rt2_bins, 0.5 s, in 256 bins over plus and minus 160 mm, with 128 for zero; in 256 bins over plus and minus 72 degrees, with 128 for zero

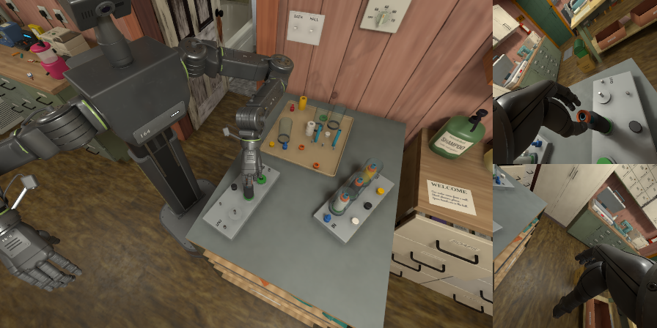R 324 -383 1173, 0 0 -100, 100 0 0, 81, tips 13 -10 103, 18 89 104, 3 90 105, -11 90 102, -24 88 86. L 424 77 1024, 0 0 -100, -64 76 0, 29, tips 12 -19 105, 20 -60 106, 5 -60 105, -8 -34 55, -18 -33 50. Base. Camera 697 -198 1651, -41 41 -81, 75 67 -4

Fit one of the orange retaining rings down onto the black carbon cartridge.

0 128 128 128 128 128 128 0 128 128 128 128 128 128 128 128 128 128 128 128 128 128 128 128 128 127 128 128 128 199 128 123 128 128 134 128 128 132 128 128 128 128 128 128 128 128 128 128
